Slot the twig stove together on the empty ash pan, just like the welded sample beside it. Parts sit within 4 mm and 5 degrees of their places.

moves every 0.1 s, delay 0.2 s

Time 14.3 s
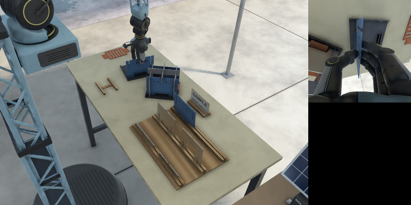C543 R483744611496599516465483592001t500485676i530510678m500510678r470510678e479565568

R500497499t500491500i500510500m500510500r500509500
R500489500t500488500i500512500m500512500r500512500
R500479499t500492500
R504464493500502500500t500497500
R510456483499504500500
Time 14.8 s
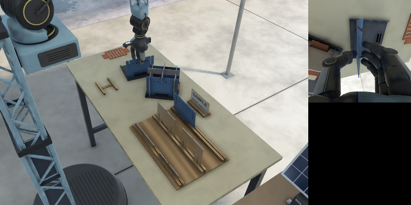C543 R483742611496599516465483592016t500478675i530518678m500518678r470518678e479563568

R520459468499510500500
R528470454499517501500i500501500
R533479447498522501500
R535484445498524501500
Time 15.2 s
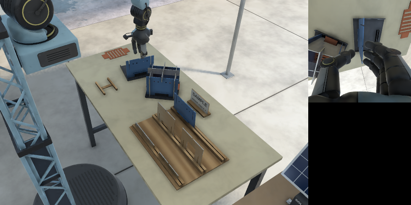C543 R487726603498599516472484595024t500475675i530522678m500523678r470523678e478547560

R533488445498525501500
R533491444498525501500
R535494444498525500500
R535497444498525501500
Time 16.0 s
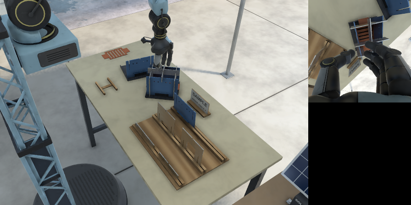C543 R516717557505599510542488590024t500475675i530523678m500523678r470523678e491536530

R534508444499525501500
R533511445499524501500
R533515447499518501500
R530520452499512501500e519522474
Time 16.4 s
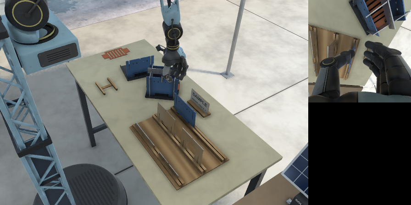C543 R531719533506600506572491569024t500475675i530523678m500523678r470523678e499539517

R521524467500506500500e517523481
R510525483e514522488
R503516495e508515495
R501506499e503505499
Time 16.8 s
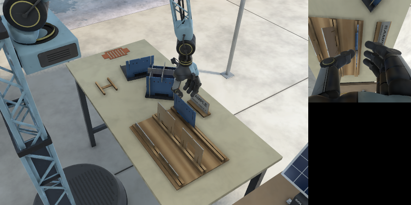C543 R543728513506600504585493553024t500475675i530523678m500523678r470523678e507548506

hold
hold
R499505500i500499500m500499500r500499500
R499510499t500504500i500496500m500496500r500496500
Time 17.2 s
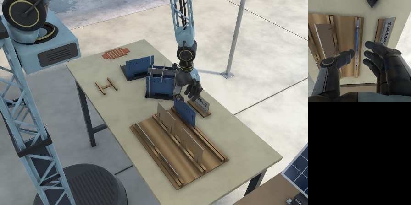C543 R544732512506600504584492553024t500475675i530523678m500523678r470523678e509552504

R499513499
R500513499t500504500i500496500m500496500r500496500
R499514500t500504500i500496500m500496500r500496500
R500514500t500504500i500496500m500496500r500496500
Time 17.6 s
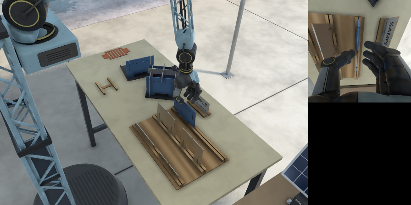C543 R544735511506600504584492553019t500477675i530520678m500520678r470520678e510555504

R500513500t500504500i500496500m500496500r500496500
R500512500t500504500i500496500m500496500r500496500
R500507500t500504500i500496500m500496500r500496500
Rt500504500i500496500m500496500r500496500
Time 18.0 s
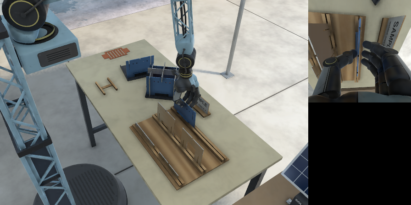C543 R544741511506600504584493553010t500482675i530516678m500515678r470516678e512560503

Rt500504500i500496500m500496500r500496500
Rt500504500i500495500m500495500r500496500
Rt500504500i500495500r500495500
Rt500504498i500498499m500498499r500498499
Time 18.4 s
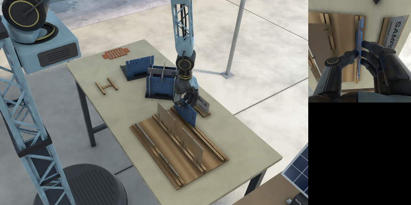C543 R544743511506600504584492553002t500486675i530511678m500511678r470511678e513562503

Rt500514493i500494497m500494497r500494497
Rt500523487i500490494m500489494r500490494
Rt500524487i500488494m500488494r500488494
Ri500487494m500487494r500488494
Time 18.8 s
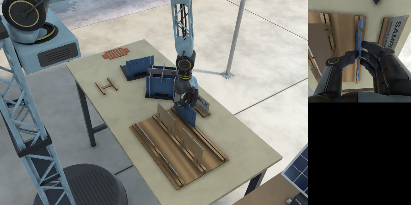C543 R544743511506600504584492553000t500488675i530509678m500509678r470509678e513562503

Rr500488495
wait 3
R500499500499500500500
R500498500
hold
hold
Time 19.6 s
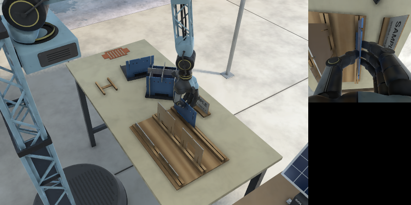C543 R544743511506600504584492553000t500489675i530509677m500509677r470509677e513562504

R499490499
R499480500
R499467501
R498456503500499500500
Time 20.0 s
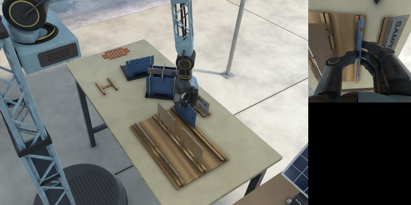C543 R544742511506600504584493553000t500489675i530509677m500509677r470509677e513561504

R495448508500496500500
R491445515500493500500
R486448525500490500500
R481453534499487500500
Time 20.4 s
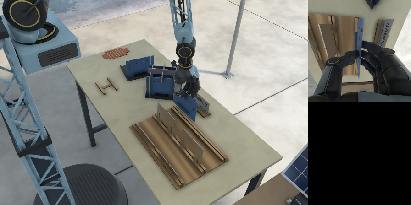C543 R543726513507600504583492555000t500489675i530509677m500509677r470509677e506546506

R476462541499485500500
R474470545499484500500
R473477548499485500500
R472482549500485500500
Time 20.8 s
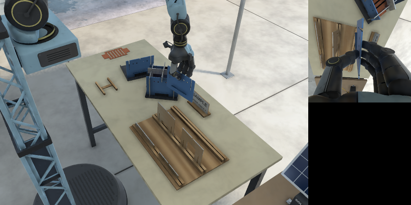C543 R535706526507600505572491569000t500489674i530509677m500509677r470509677e492528514

R470486551500485500500
R470489551500484500500
R470491552500484500500
R470493552500485499500
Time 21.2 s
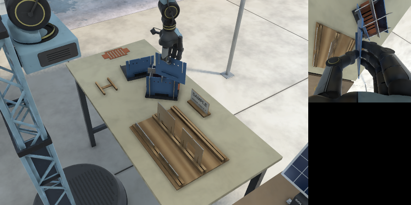C543 R523699547506600506554492584000t500489674i530509677m500509677r470509677e481522526

R470495552500485499500
R470497552500485500500
R470499551500485500500
R470500551501484499500
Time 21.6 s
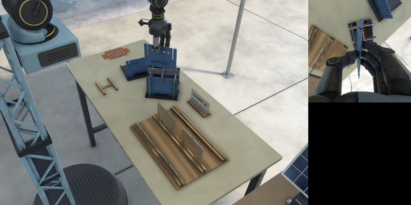C543 R511696569506600507534491594000t500489674i530509677m500509677r470509677e471520540

R469502551501484499500
R470503551501485499500
R470506551501485500500
R471509551501485500500
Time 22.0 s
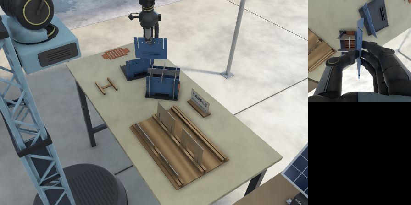C543 R498697591505600509511491599000t500489674i530509677m500509677r470509677e462522552

R471513549501485499500
R472516548501485499500
R472521546501485499500i500488495r500487494
R475528543501486499500
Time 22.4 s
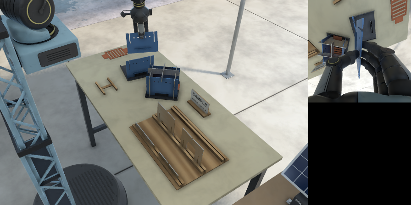C543 R485702613503599510489490599000t500489674i530509677m500509677r470509678e455528564

R478537537501488499500e491538532
R482543531501491500500e494543530
R488545520501494500500e499542524
R494542511e503538518
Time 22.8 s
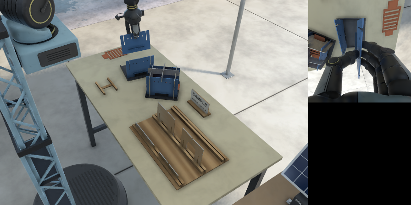C543 R474714631502599511468490594000t500489674i530509677m500509677r470509677e451542577

R498533503e505530512
R500522500e504520507
R500510499e503510503
Re502503500
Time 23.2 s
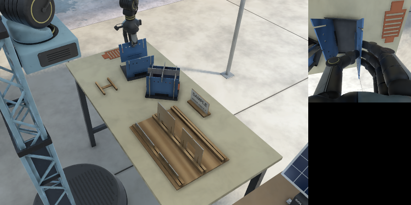C543 R471733638501599511463490593000t500489674i530509677m500509677r470509677e451558586

hold
hold
R500498499
R501500499
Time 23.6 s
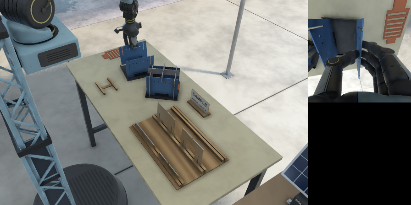C543 R471736638502599512463490593000t500489674i530509677m500509677r470509677e452561586

R502502498501500500500
R502503497
R502504497502500500500
R501504498
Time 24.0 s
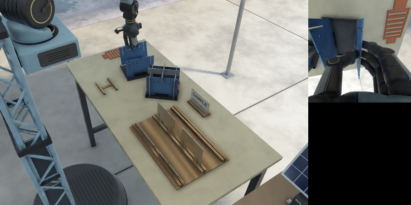C543 R471736638502599512464489592000t500489674i530509677m500509677r470509677e452562586

R500503498
R500503499
R500503501499500500500
R499503501
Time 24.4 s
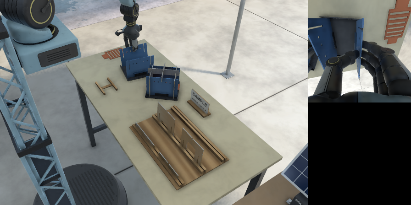C543 R471739637501599514464488592000t500489674i530509677m500509677r470509677e454563586

R498502500499500500500
R497502499498500500500
R499502501498500501500
R501503502498500502500t500522489r500486494
